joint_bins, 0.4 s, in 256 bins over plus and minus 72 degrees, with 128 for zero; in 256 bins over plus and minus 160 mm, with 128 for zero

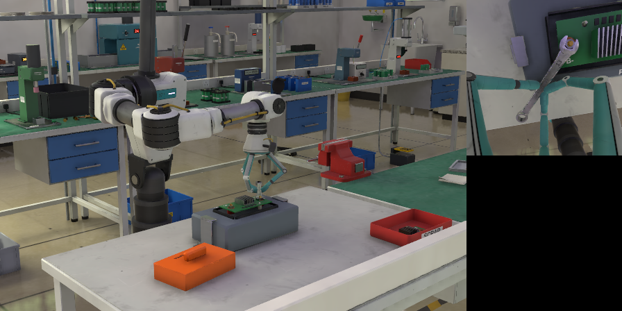R joints 91 19 -84 100 -98 99 35, 468 32 73, 6 -7 -100, -71 -70 1, 6, tips 0 -15 166, 2 4 165, -8 4 165. Torso joints 281. Base. Camera 1726 -1413 671, -67 71 -23, 73 68 -1

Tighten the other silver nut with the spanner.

127 122 129 116 129 130 149 5 128 127 129 128 128 128 128 128 128 128 128 128 128
